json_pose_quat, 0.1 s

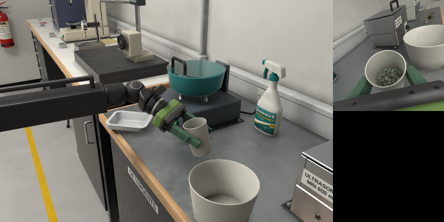R 497 -857 113, -20 -90 -39, -97 24 -6, 69. Camera -275 -974 583, 86 25 -44, 28 -96 -1
{"arm": {"position": [0.497, -0.857, 0.113], "rotation": [0.418, 0.500, -0.669, 0.358], "gripper": 0.069}}

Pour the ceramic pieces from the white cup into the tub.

{"arm": {"position": [0.470, -0.889, 0.145], "rotation": [0.414, 0.446, -0.660, 0.440], "gripper": 0.059}}
